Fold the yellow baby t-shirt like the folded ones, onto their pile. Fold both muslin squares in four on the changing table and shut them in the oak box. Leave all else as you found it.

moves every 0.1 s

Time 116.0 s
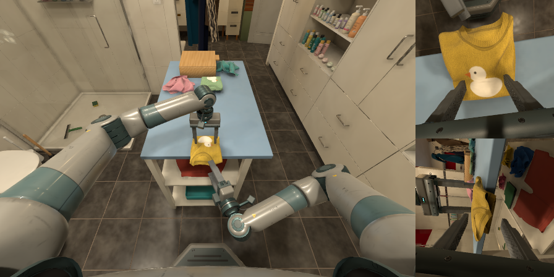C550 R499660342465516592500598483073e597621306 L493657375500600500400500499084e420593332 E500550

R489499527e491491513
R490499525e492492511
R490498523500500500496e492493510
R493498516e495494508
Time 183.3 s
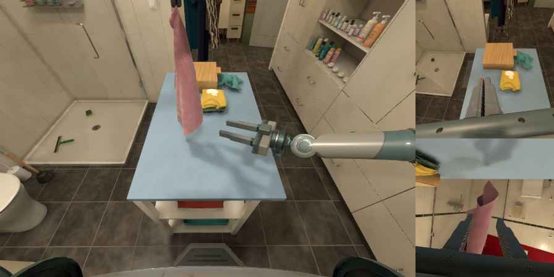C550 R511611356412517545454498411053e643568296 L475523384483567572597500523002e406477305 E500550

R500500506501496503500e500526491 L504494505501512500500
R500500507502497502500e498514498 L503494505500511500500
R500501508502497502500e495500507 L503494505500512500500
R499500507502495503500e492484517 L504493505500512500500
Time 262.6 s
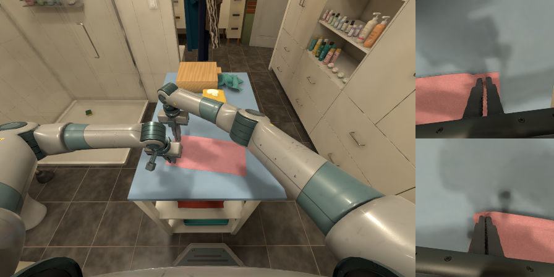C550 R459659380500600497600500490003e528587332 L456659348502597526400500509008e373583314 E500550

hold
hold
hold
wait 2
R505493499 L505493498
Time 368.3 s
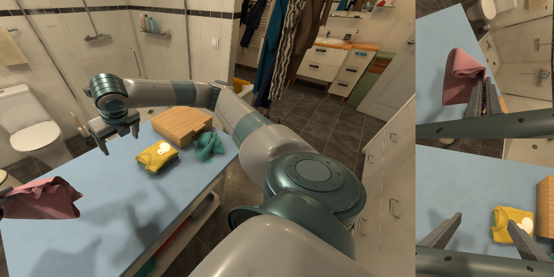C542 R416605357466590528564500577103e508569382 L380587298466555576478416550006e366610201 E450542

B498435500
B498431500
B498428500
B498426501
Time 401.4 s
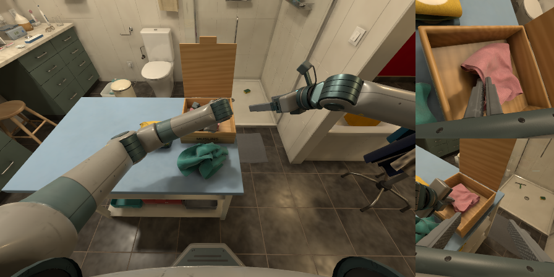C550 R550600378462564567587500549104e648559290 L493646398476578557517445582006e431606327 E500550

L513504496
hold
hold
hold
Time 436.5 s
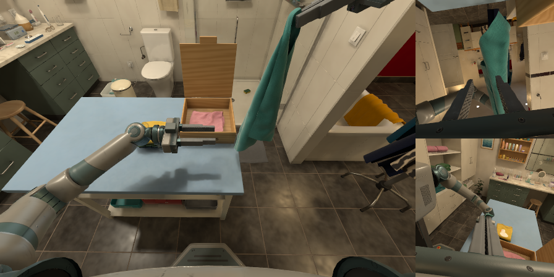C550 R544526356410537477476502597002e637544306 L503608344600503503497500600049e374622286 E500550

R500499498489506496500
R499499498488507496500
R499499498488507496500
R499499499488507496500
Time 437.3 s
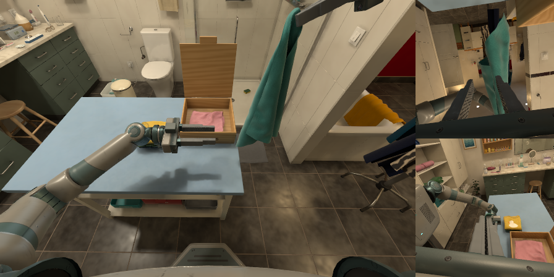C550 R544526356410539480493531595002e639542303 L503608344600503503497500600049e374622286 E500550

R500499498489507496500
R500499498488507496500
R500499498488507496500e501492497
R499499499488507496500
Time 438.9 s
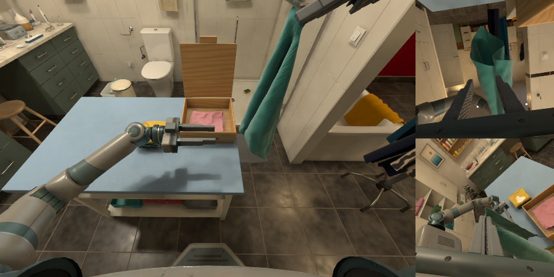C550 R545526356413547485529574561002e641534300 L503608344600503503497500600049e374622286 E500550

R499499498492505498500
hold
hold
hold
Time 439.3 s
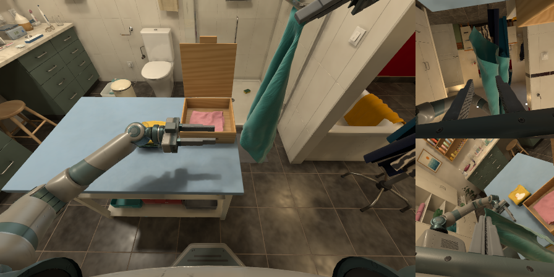C550 R544526356413547486532577556002e641533299 L503608344600503503497500600049e374622286 E500550

hold
hold
hold
hold
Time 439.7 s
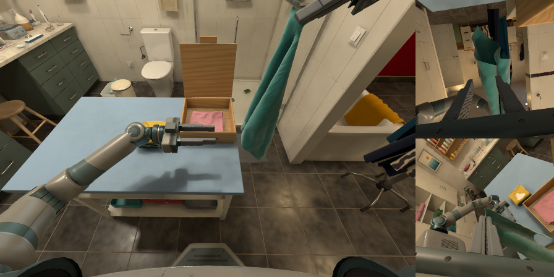C550 R544526356413547486532577556002e641533299 L503608344600503503497500600049e374622286 E500550

hold
hold
hold
hold
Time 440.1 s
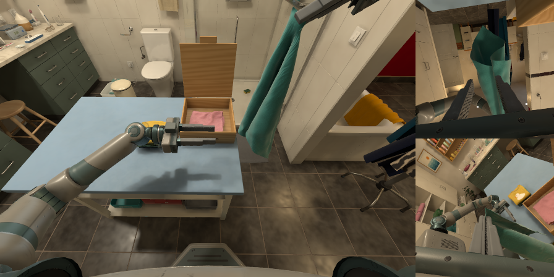C550 R545526356413547486532576556002e641533299 L503608344600503503497500600049e374622286 E500550

hold
hold
hold
hold
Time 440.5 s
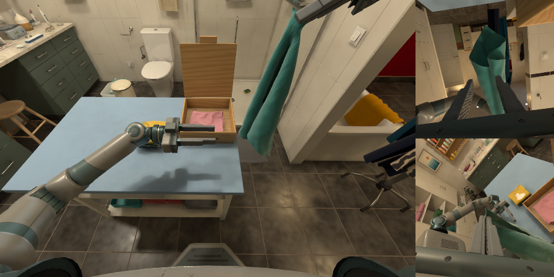C550 R545526356413547486532577556002e641533299 L503608344600503503497500600049e374622286 E500550

hold
hold
hold
hold
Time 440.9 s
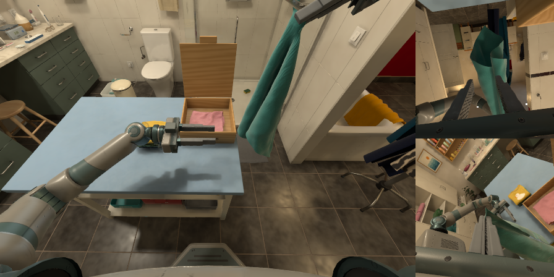C550 R545526356413547486532577556002e641533299 L503608344600503503497500600049e374622286 E500550

hold
hold
hold
hold
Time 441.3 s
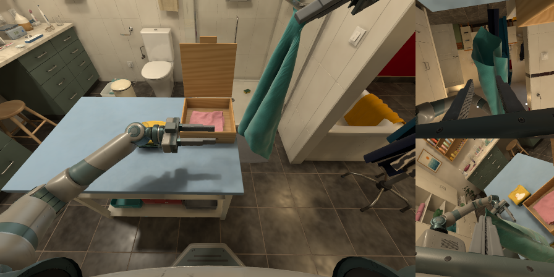C550 R545526356413547486532576556002e641533299 L503608344600503503497500600049e374622286 E500550

hold
hold
hold
hold
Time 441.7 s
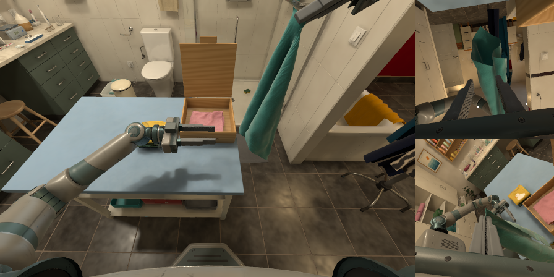C550 R545526356413547486532576556002e641533299 L503608344600503503497500600049e374622286 E500550

hold
hold
hold
hold
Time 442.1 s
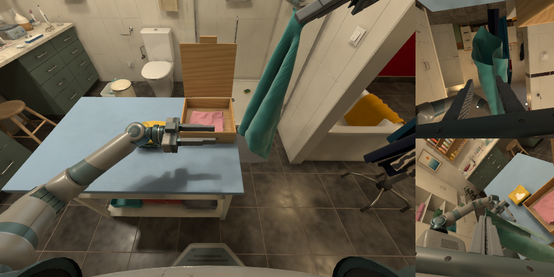C550 R545526356413547486532576556002e641533299 L503608344600503503497500600049e374622286 E500550

hold
hold
hold
hold
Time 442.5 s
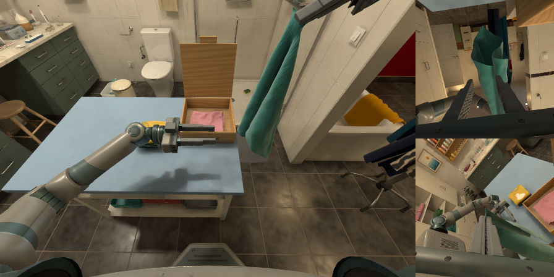C550 R545526356413547486532577556002e641533299 L503608344600503503497500600049e374622286 E500550

hold
hold
hold
hold
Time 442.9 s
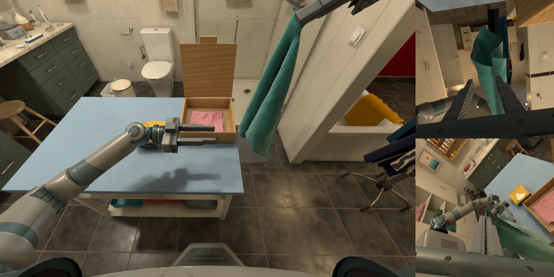C550 R545526356413547486532576556002e641533299 L503608344600503503497500600049e374622286 E500550

hold
hold
hold
hold
R500499498496502499500
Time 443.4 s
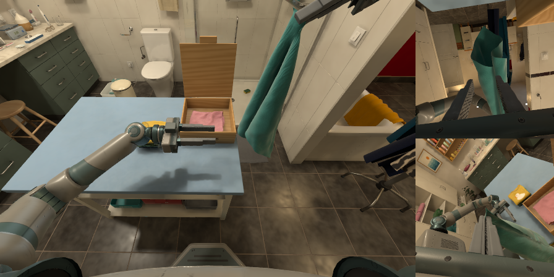C550 R545526356413547486532577556002e641533299 L503608344600503503497500600049e374622286 E500550

R500499498493504498500
R499499499490506497500
R499499499489506497500
R499498499489506498500
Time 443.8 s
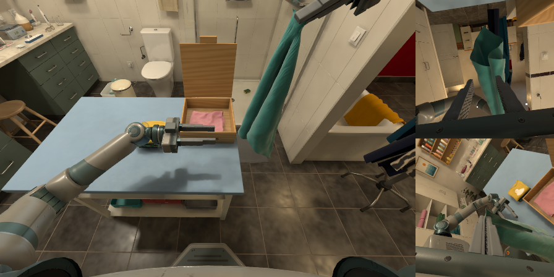C550 R545526356413548486537581545002e641532299 L503608344600503503497500600049e374622286 E500550

R499499498488506498500e499493499
R499499498488507498500
R499499498489507497500
R499499498489507497500
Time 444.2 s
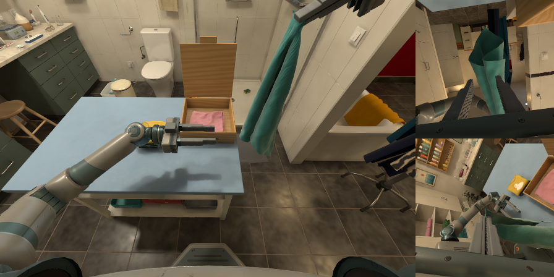C550 R545526356414548486543585530002e641530298 L503608344600503503497500600049e374622286 E500550

R499499499489506497500
R499499499489506498500
R499499499489506498500
R499499498489507498500
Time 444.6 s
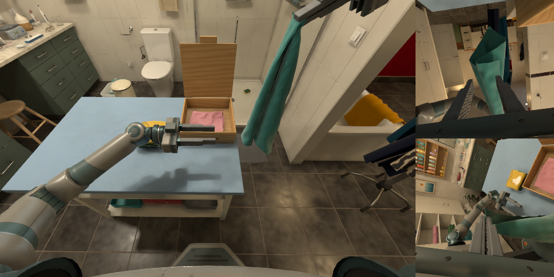C550 R544526356414549486547587516002e641528297 L503608344600503503497500600049e374622286 E500550

R500499498488507497500
R500499498488507497500
R500499499489506497500
R499499499489506498500
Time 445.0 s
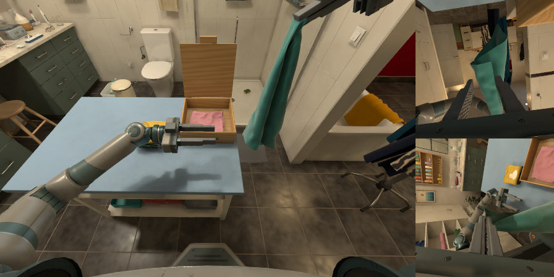C550 R545526356414550486550587500002e641527297 L503608345600503503497500600049e374622286 E500550

R499499499489506498500
R499499498488507498500
R499499498489506497500
R499499498492504498500
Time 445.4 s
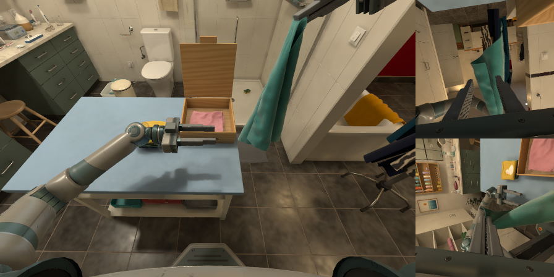C550 R545526356414550486552585486002e641526297 L503608344600503503497500600049e374622286 E500550

hold
hold
hold
hold
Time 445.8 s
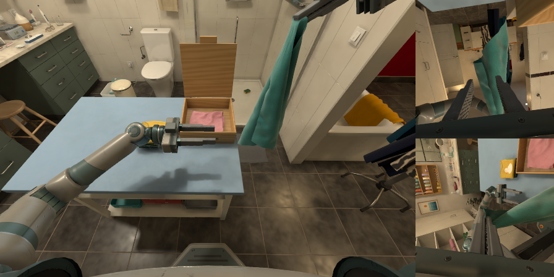C550 R545526356415550485552584482002e640526297 L503608344600503503497500600049e374622286 E500550

hold
hold
hold
hold
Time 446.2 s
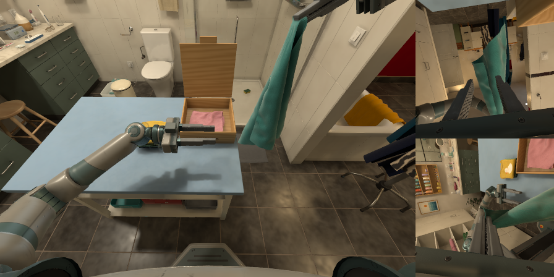C550 R545526356415550485552584483002e640526297 L503608344600503503497500600049e374622286 E500550

hold
hold
hold
hold
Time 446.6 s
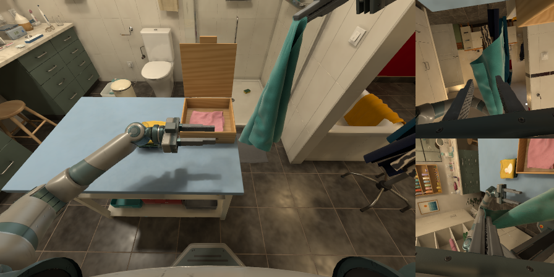C550 R545526356415550485552584483002e640526297 L503608344600503503497500600049e374622286 E500550

hold
hold
hold
hold
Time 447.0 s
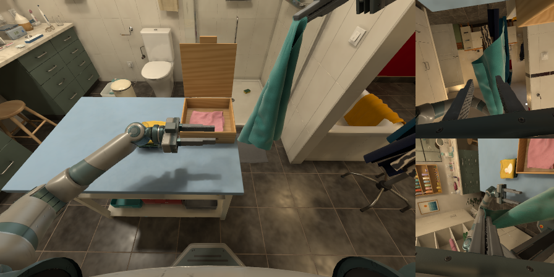C550 R545526356415550485552584483002e640526297 L503608344600503503497500600049e374622286 E500550

hold
hold
hold
hold
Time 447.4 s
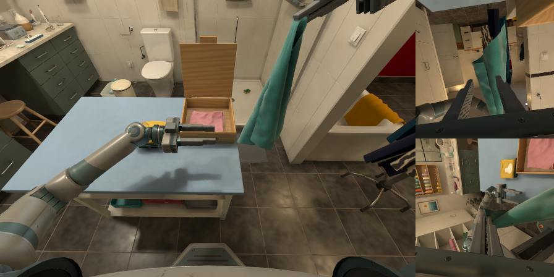C550 R545526356415550485552584483002e640526297 L503608344600503503497500600049e374622286 E500550

hold
hold
hold
hold
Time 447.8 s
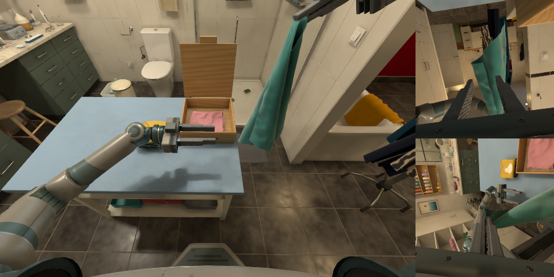C550 R545526356415550485552584483002e640526297 L503608344600503503497500600049e374622286 E500550

hold
hold
hold
hold
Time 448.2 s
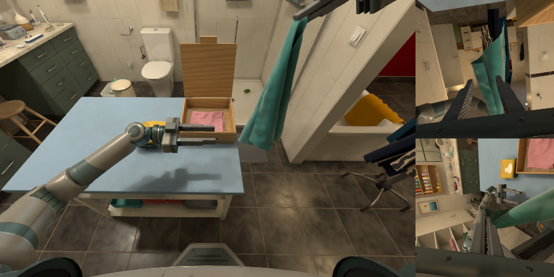C550 R545526356415550485552584483002e640526297 L503608344600503503497500600049e374622286 E500550

hold
hold
hold
hold
hold
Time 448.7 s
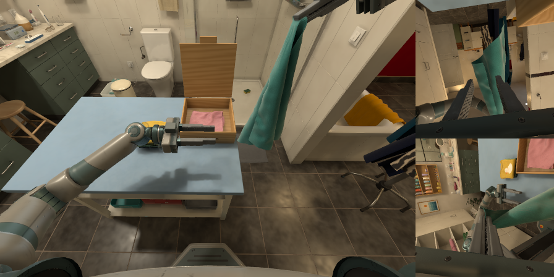C550 R545526356415550485552584483002e640526297 L503608344600503503497500600049e374622286 E500550

hold
hold
hold
hold
hold
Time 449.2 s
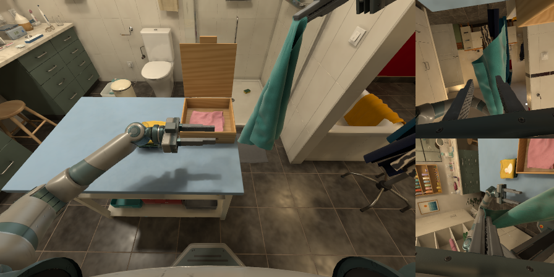C550 R545526356415550485552584483002e640526297 L503608344600503503497500600049e374622286 E500550

hold
hold
hold
hold
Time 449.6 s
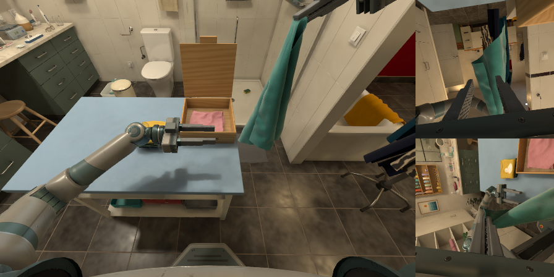C550 R545526356415550485552584483002e640526297 L503608344600503503497500600049e374622286 E500550

hold
hold
hold
hold
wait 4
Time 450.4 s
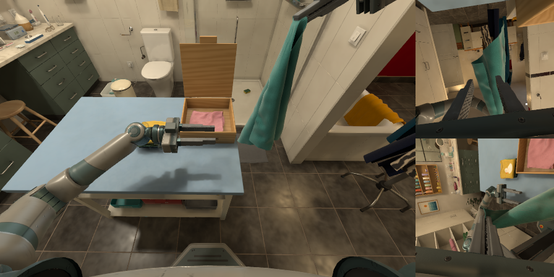C550 R545526356415550485552584483002e640526297 L503608344600503503497500600049e374622286 E500550

hold
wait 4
L507499499500503500496
L515500500500506500500
L522501501500509500497
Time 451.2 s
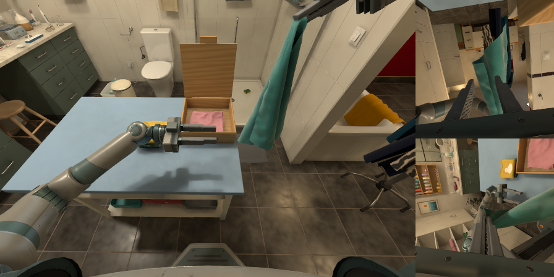C550 R545526356415550485552584483002e641526297 L505608345600503500500500600045e376622288 E500550

L524502502500509500500
L524503502500509500497
L524502501500509500500
L523502501500509500497
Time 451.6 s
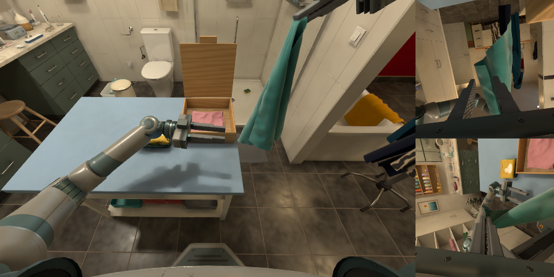C550 R545526356415550485552584483002e640526297 L513609346599503489511500599039e386624295 E500550

L523502501500508500500e527498522
L522501499500507500500e524497519
L521501496500506500500
L520500495501505500500
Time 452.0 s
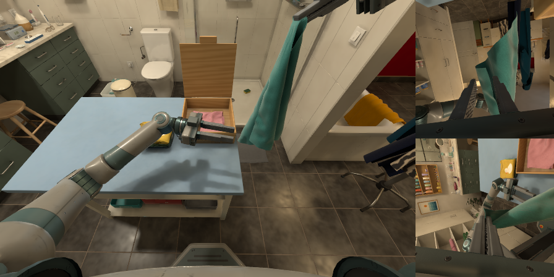C550 R545527356415550485552584483002e640526297 L520610346598503481519500598036e394624302 E500550

L520501494501505501500
L520500494500505501497
L519500495500504500500
L513500496500503500500
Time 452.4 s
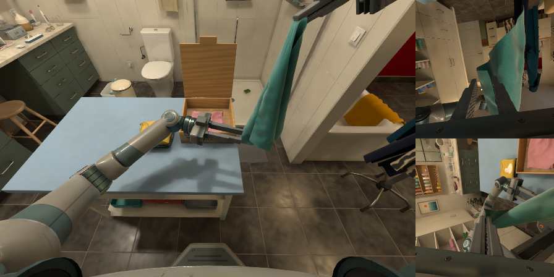C550 R545527356415550485552584483002e640526297 L528610344597504474526500597033e401624305 E500550

L506500497
R498498498
hold
hold
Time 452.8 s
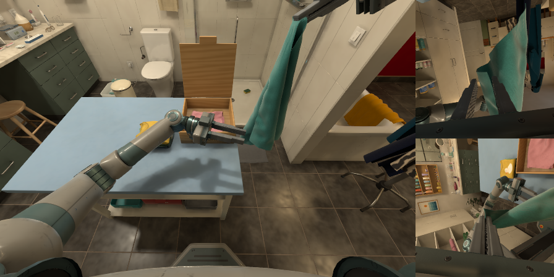C550 R545527355415550485552584483002e640526297 L530611344596504473527500596033e402624306 E500550

hold
hold
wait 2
L504499498
L509499497
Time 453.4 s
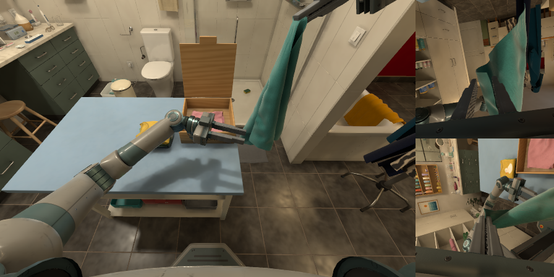C550 R545526355415550485552584483002e640526297 L531611344596504473527500596033e403624306 E500550

L513500497
L514500497
L512500497
L510499496
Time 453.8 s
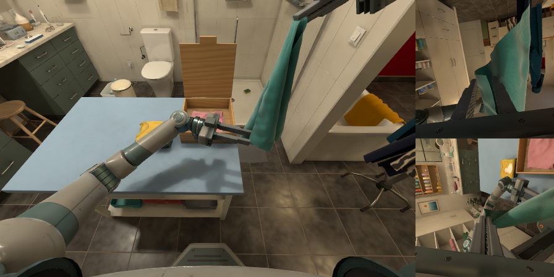C550 R545527355415550485552584483002e640526297 L535611343596504473527500596033e406625307 E500550

L509499496
L508499496500500500495
L506499496
L503499497500500500495
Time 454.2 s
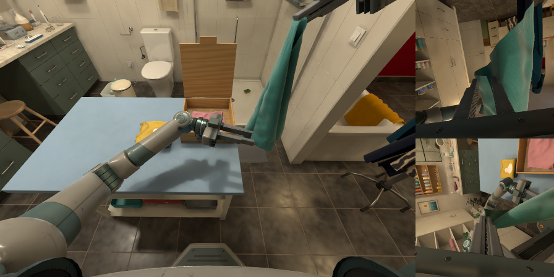C550 R545526355415550485552584483002e640526297 L538611342596504473527500596023e408625307 E500550

hold
L500499499500500500495
L499499499
L499499499500500500495
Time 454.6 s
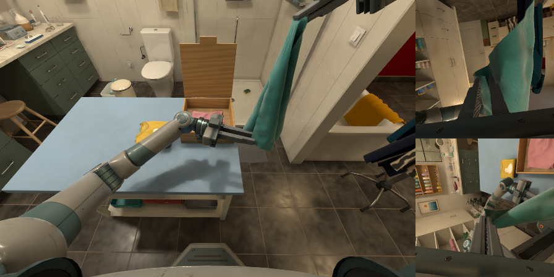C550 R544526355415550485552584483002e640526297 L538611342596504473527500596013e409625308 E500550

hold
L499499499500500500496
hold
L499499499500500500497
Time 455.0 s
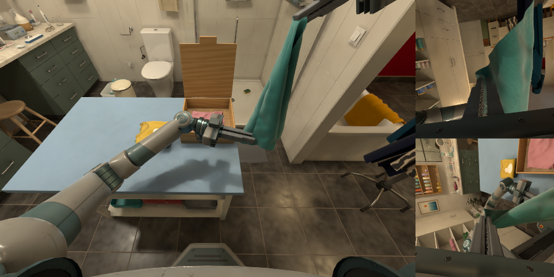C550 R544526355415550485552584483002e640526297 L538611342596504473527500596002e409625308 E500550

hold
L499499498500500499497
hold
hold
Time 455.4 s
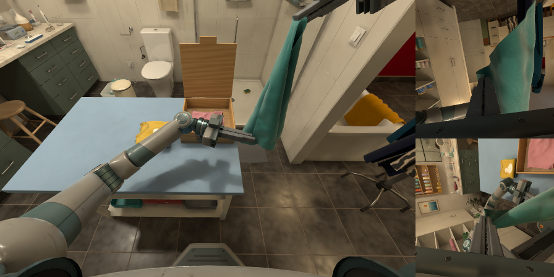C550 R544526355415550485552584483002e640526297 L538611342596503473527500596002e409625307 E500550

L499499499500500500504
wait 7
L498498498
hold
hold
L499499499
hold
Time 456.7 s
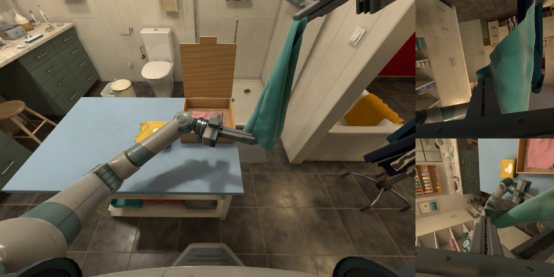C550 R545526355415550485552584483002e640526297 L538611342596503473527500596002e408625307 E500550

hold
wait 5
R498499498506498501500 L493491499501497503500e486490505
R498499497512495503500 L486483499501494505500e474481507
R498499496517492504500 L480475500502491507500
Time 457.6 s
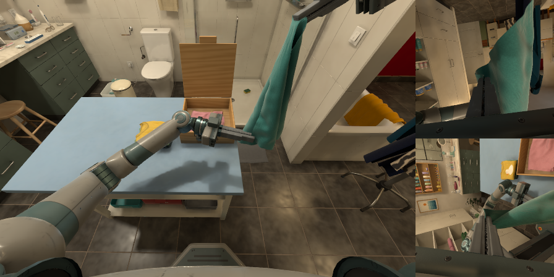C550 R544527355414550486551585488002e640526296 L537609342597506476524501597002e404623308 E500550

R498498495518491504500 L478473499501491507500
R498499495518491504500 L479473499501491507500
R498499496517491504500 L479474499501491507500
R498499496517491505500 L479474499501491507500
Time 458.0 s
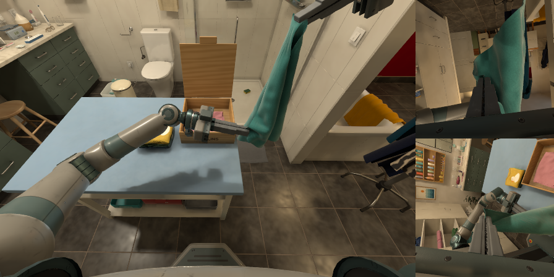C550 R544527354413548487547587512002e642529296 L530600342598515487513501599002e392613311 E500550

R498499496517491505500 L479474500501491507500
R498499495518491505500 L478474500501491507500
R498499495518492504500 L477474500502491507500
R498500495518492504500 L475474500503494508500
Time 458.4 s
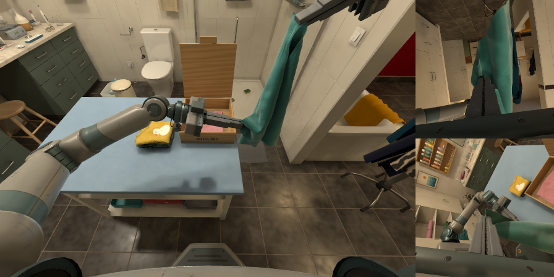C550 R544527353412546488540585534002e643532295 L523592342597523498502500600002e382600313 E500550

R498500495518493504500e503505497 L474474500505496509500
R498502495518493504500 L472474501506498510500e478459505
R498502495519493503500 L471474501507499510500
R497502495519493503500 L470474501507499510500
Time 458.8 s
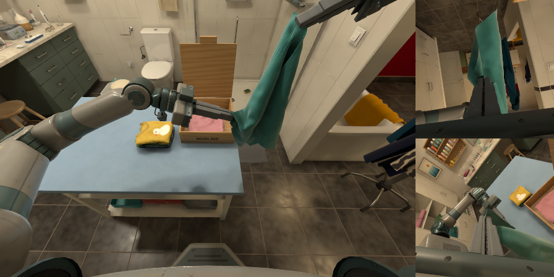C550 R544527352411544490532577555002e645534294 L514583343594534503499494600002e374586314 E500550

R497502495519494503500 L470474501507499510500
R497502495518494504500 L470474501507499510500
R498502495518494504500 L470474501507499510500
R498503494518493503500 L470475501507500510500
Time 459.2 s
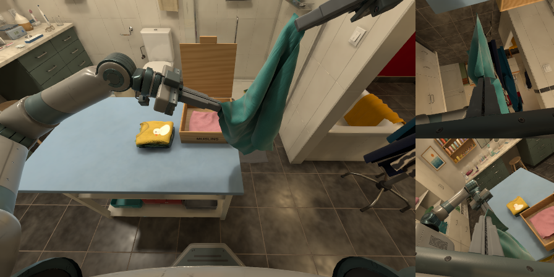C550 R543528351410542493525565572002e647537292 L504575344589544508498486599002e368574314 E500550

R498504495518493503500 L470476501507499510500
R497506495518494503500 L470478501507499510500
R497509495518495503500 L470480501507498510500
R497511495518496502500 L470482501506498509500
